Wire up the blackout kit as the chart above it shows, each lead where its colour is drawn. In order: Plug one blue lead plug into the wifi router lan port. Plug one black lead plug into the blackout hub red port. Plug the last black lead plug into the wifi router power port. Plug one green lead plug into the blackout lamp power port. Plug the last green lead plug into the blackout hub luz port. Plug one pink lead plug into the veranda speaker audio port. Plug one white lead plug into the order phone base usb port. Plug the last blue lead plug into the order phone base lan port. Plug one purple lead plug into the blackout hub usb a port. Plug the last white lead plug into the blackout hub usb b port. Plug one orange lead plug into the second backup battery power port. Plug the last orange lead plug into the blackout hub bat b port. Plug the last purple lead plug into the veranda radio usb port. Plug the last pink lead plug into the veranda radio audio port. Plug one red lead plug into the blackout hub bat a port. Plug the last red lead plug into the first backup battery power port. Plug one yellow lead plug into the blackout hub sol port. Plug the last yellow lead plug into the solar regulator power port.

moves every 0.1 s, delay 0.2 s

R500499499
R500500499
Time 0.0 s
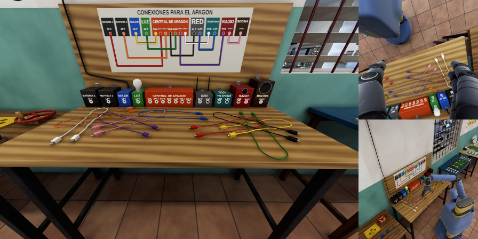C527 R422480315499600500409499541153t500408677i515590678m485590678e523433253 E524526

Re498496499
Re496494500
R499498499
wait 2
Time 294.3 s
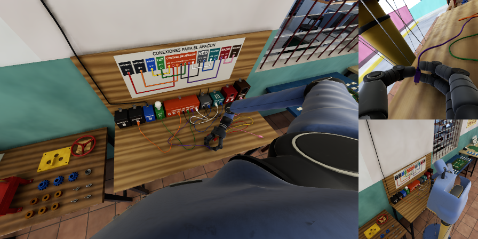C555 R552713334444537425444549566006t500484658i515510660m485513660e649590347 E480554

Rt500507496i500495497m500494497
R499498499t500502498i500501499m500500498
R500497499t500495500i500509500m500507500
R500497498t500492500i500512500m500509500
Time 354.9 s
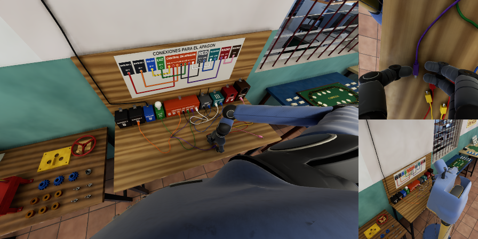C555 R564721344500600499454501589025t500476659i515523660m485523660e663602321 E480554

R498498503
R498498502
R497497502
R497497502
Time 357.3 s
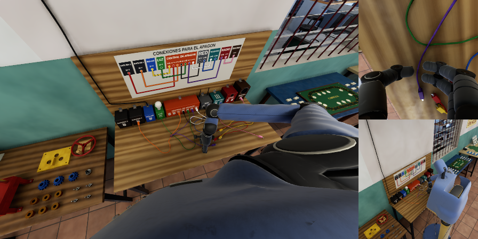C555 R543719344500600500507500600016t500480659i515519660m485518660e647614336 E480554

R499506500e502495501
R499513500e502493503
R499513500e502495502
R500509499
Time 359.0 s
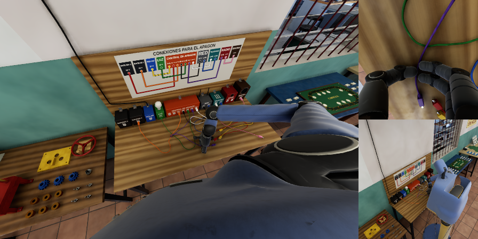C555 R543724344500600500507500600000t500488658i515509659m485509659e647614337 E480554

Rt500504501i500496501m500496501
Ri500495500m500496500
Rt500504500m500495500
Rt500501499i500498499m500498499
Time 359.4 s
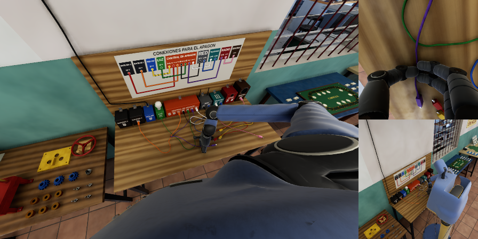C555 R543724345500600500507500600000t500490659i515506660m485507660e647613338 E480554

Rt500504497i500497498m500497498
Rt500506496i500495497m500495497
hold
hold
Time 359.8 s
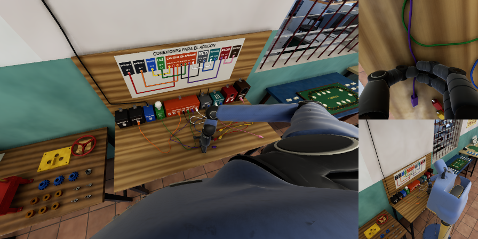C555 R543724345500600500507500600000t500490658i515505659m485506659e647613337 E480554

hold
hold
hold
hold
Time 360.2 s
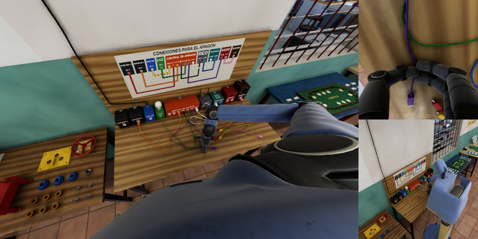C555 R543724345500600500507500600000t500490658i515505659m485506659e647613337 E480554

Rt500503498i500499499m500499499
Rt500496500i500506500m500506500
Rt500491501i500511501m500511501
Rt500490502i500512502m500511502
Rt500491502i500512502m500511502
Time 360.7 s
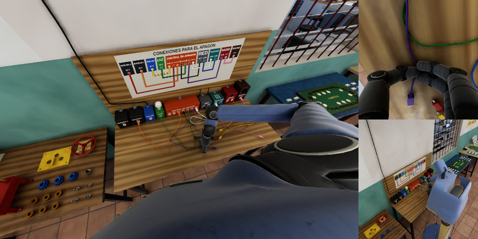C555 R543724344500600500507500600002t500486657i515510658m485511658e647614337 E480554

Rt500493502i500510502m500509502
Rt500494502m500507502
Ri500506502
Rt500496503m500504503
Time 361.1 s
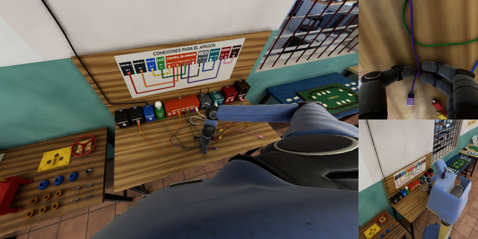C555 R543724344500600500507500600017t500480657i515519659m485519659e647614337 E480554

Rt500501501i500502501m500502501
Rt500504499i500498500m500499500
Rt500507498i500496499m500497499
R500500498i500495499m500496499
R500488497t500502500i500498500m500499500e503487505
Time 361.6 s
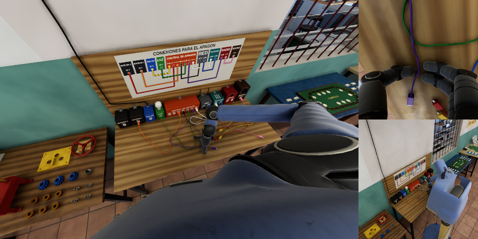C555 R543724344500600500507500600011t500484656i515518658m485517658e647614337 E480554

R503475497t500495501i500503501m500503501e505471513
R521473494500499499500t500491502i500506502m500506502e519459503
R540482488t500492502m500506502e533457483
R544492486499499498500t500495501
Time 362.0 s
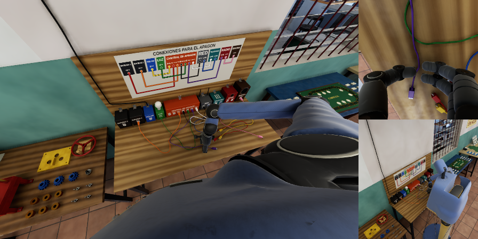C555 R547717343501600500506500600016t500481657i515519659m485519659e650604340 E480554

R536498488
R519500494
hold
R499499500
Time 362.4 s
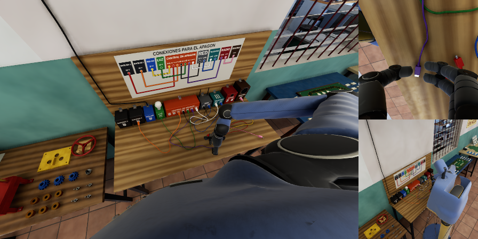C555 R561715339502600500505500600024t500476658i515522660m485523660e660593332 E480554

hold
hold
hold
hold
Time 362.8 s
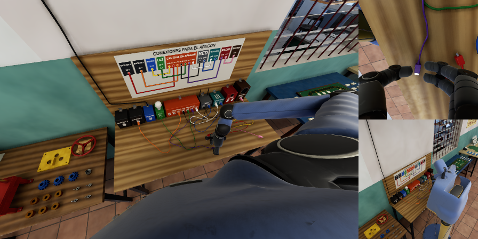C555 R561715339503600499505500600024t500476658i515522660m485523660e660593332 E480554

R500498498
hold
hold
hold
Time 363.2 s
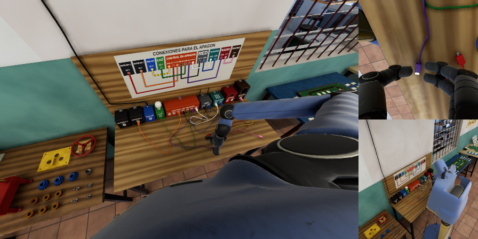C555 R561715339503600499505500600024t500476658i515522660m485523660e660593332 E480554

R498506499501498500500
R498513500501497500500
R498515500
R499514499500499500500
R499512498
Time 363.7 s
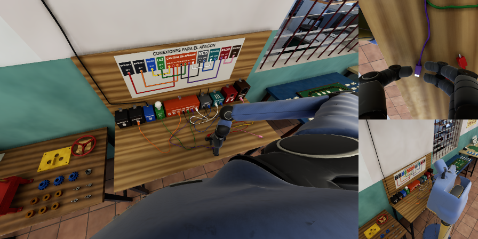C555 R561719339503600500503500600024t500476658i515522660m485523660e659595332 E480554

R499509499
R500505499
Ri500501501
R500501499
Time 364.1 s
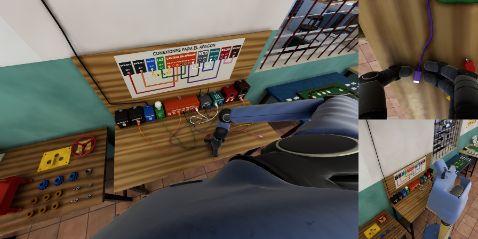C555 R561724339503600500502500600023t500476658i515522659m485522660e659597331 E480554

hold
Rt500505501i500497501m500496501
Ri500496501
Rm500495501
Rt500503500i500496500m500495500
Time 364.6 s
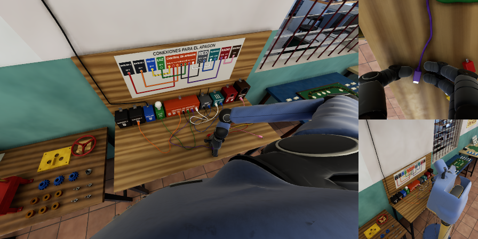C555 R561724340503600500502500600018t500480658i515520659m485520660e659597331 E480554

Rt500503500i500496500m500495500
Ri500496501m500495500
Rt500498500i500496501m500501500
Ri500496500m500501500
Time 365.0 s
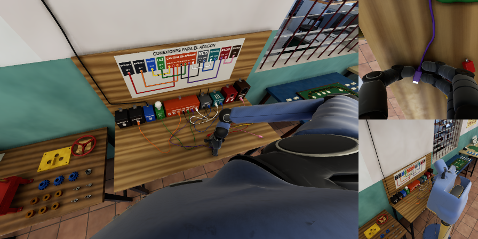C555 R561724340503600500502500600011t500482658i515516659m485516660e659597331 E480554

Ri500495500
Rt500499501i500496501
Ri500496501
Ri500496501
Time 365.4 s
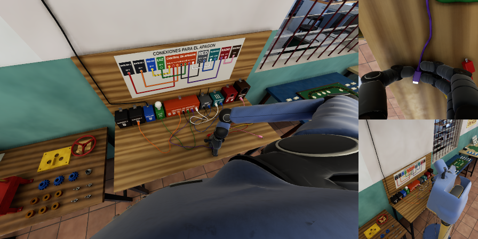C555 R561724340502600500502500600011t500480658i515511659m485516660e659597331 E480554

Ri500496501
Rt500503500i500499500m500499500
Rt500507497i500497498m500495498
Rt500511495i500493496m500492496
